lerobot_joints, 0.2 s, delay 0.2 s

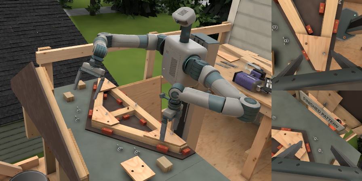R joints 92 12 -82 85 -107 82 28, 729 57 161, 38 17 -91, 67 -73 15, 128. L joints 100 89 -97 136 -89 92 -15, 372 449 76, 1 1 -100, -88 -48 -1, 126. Torso joints 676. Base. Camera 1085 1395 977, -40 -77 -49, -91 41 9
{"right_j1.pos": 92.3, "right_j2.pos": 12.2, "right_j3.pos": -81.6, "right_j4.pos": 84.5, "right_j5.pos": -107.3, "right_j6.pos": 82.1, "right_j7.pos": 28.0, "right_grip.pos": 100, "left_j1.pos": 100.0, "left_j2.pos": 89.0, "left_j3.pos": -97.2, "left_j4.pos": 135.6, "left_j5.pos": -88.8, "left_j6.pos": 91.7, "left_j7.pos": -14.9, "left_grip.pos": 99, "t1.pos": 676.0, "forward.pos": 0.0, "left.pos": 0.0, "turn_left.pos": 0.0}

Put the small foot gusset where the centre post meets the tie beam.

{"right_j1.pos": 92.3, "right_j2.pos": 12.1, "right_j3.pos": -81.6, "right_j4.pos": 84.5, "right_j5.pos": -107.3, "right_j6.pos": 82.1, "right_j7.pos": 28.0, "right_grip.pos": 100, "left_j1.pos": 101.4, "left_j2.pos": 86.9, "left_j3.pos": -92.4, "left_j4.pos": 128.9, "left_j5.pos": -97.8, "left_j6.pos": 92.6, "left_j7.pos": -25.2, "left_grip.pos": 92, "t1.pos": 675.9, "forward.pos": 0.0, "left.pos": -0.1, "turn_left.pos": 0.0}
